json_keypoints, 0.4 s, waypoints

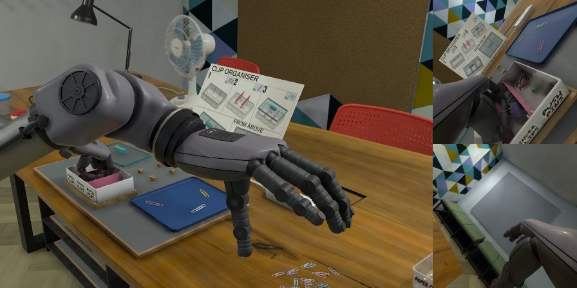R 691 -244 335, 47 -31 -83, 79 -27 55, 96, tips 15 -12 123, 26 105 124, 5 106 125, -16 106 122, -40 102 103. L 247 456 42, -12 17 -98, -82 -57 0, 0, tips 15 -36 109, 21 -54 109, 5 -45 63, -12 -43 56, -28 -40 51. Base. Camera 636 -648 589, -5 93 -37, 100 5 0
{"right": {"points": [634.9, -206.3, 434.4, 645.5, -228.4, 303.4, 737.2, -259.4, 367.4], "thumb": [15.0, -12.0, 123.1], "index": [25.9, 105.4, 124.4], "middle": [5.0, 106.3, 125.3], "ring": [-16.1, 106.2, 121.7], "little": [-39.7, 102.0, 103.2]}, "left": {"points": [261.1, 435.3, 159.4, 238.9, 450.6, 42.0, 255.4, 461.9, 42.1], "thumb": [14.6, -35.8, 109.1], "index": [21.4, -53.6, 109.4], "middle": [5.0, -45.4, 62.6], "ring": [-11.8, -43.0, 55.5], "little": [-27.7, -40.1, 51.0]}, "base": [0.0, 0.0, 0.000]}

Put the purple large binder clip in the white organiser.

{"right": {"points": [635.0, -206.1, 434.3, 645.6, -228.2, 303.3, 737.2, -259.2, 367.3]}, "left": {"points": [261.2, 435.4, 161.1, 238.3, 450.2, 43.7, 256.2, 462.5, 43.8], "thumb": [14.6, -33.0, 109.2], "index": [21.4, -54.5, 109.3], "middle": [5.0, -45.5, 62.6], "ring": [-11.7, -43.1, 55.4], "little": [-27.5, -40.2, 51.0]}}
